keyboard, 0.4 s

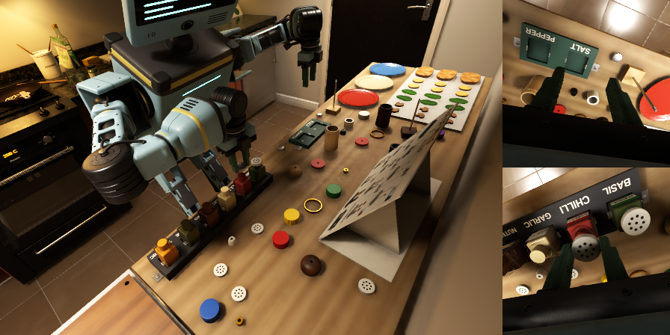R -85 507 629, 1 100 1, 74 -1 67, 34. L 183 435 1031, 1 100 0, 55 -1 83, 55. Base. Camera 1479, -7 64 77, 99 10 0

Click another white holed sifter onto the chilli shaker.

R> a3 f8 s4 x9
